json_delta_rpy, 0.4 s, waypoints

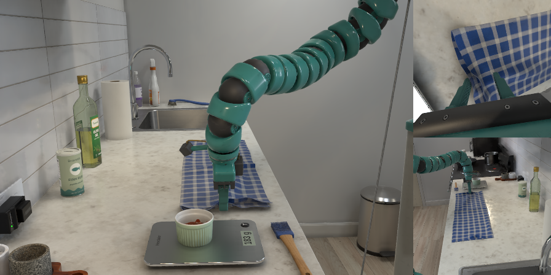R 665 -294 941, -24 -24 -94, -66 -67 34, 50. Camera 1352 334 1327, -69 -68 -25, -70 72 -2

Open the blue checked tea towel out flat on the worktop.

{"arm": {"position": {"x": 3.8, "y": 4.1, "z": 0.7}, "rotation": {"roll": 1.4, "pitch": -2.6, "yaw": -0.1}}}
